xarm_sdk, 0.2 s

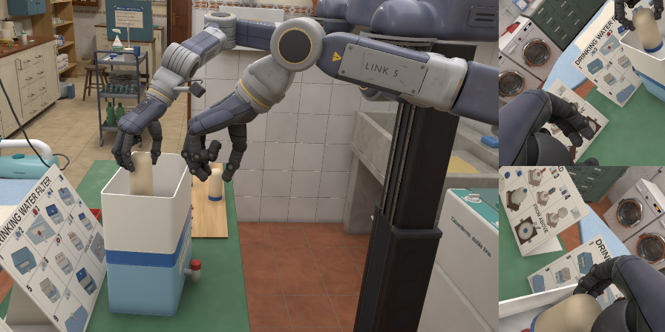R 543 47 375, 0 0 -100, 80 60 0, 42, tips 14 18 124, 23 74 125, 6 76 125, -10 42 56, -22 42 50. L 391 325 471, 0 -1 -100, -94 35 0, 20, tips 15 -30 124, 24 -65 126, 6 -65 126, -10 -40 66, -21 -39 59. Base. Camera 418 972 740, -11 -92 -37, -99 10 6
right.set_servo_cartesian([543.5, 47.0, 375.2, 180.0, 0.2, 127.2])
right.set_gripper_position(372)
right.move_thumb(14.3, 18.0, 124.2)
right.move_index(23.4, 74.3, 125.0)
right.move_middle(5.9, 75.7, 125.2)
right.move_ring(-9.7, 42.0, 56.1)
right.move_little(-21.9, 41.7, 50.5)
left.set_servo_cartesian([390.9, 325.4, 470.8, 180.0, -0.4, -110.3])
left.set_gripper_position(174)
left.move_thumb(15.2, -29.8, 124.1)
left.move_index(24.3, -64.5, 125.6)
left.move_middle(5.8, -64.5, 125.8)
left.move_ring(-9.8, -40.0, 66.1)
left.move_little(-21.4, -38.7, 59.3)
base.move(0.0, 0.0, 0.0)

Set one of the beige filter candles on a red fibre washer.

right.set_servo_cartesian([543.0, 45.6, 346.7, 179.8, 0.1, 129.4])
right.set_gripper_position(239)
right.move_thumb(15.3, 35.1, 121.2)
right.move_index(22.6, 65.7, 124.2)
right.move_middle(5.5, 66.8, 123.0)
right.move_ring(-9.8, 41.8, 56.4)
right.move_little(-21.2, 40.9, 51.0)
left.set_servo_cartesian([390.7, 324.8, 470.4, 179.9, -0.5, -110.3])
left.set_gripper_position(176)
left.move_thumb(15.4, -29.7, 124.2)
left.move_index(24.4, -65.0, 125.6)
left.move_middle(6.1, -64.9, 125.8)
left.move_little(-21.2, -38.6, 59.2)
